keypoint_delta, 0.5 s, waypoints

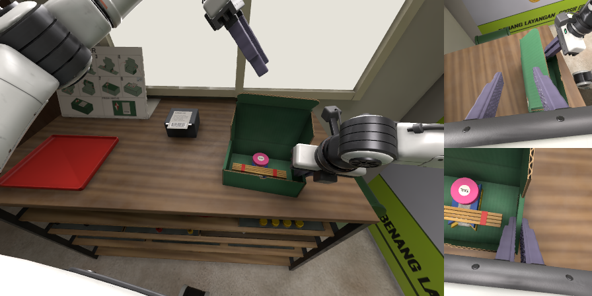R 230 394 290, 9 89 44, 98 0 -20, 9. L 97 142 428, 63 77 -14, -21 -1 -98, 55. Base. Camera 460, 0 71 71, 100 0 0

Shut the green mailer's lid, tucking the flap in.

R500501501509500497492500500 L496541484502501503501500503 B500500500
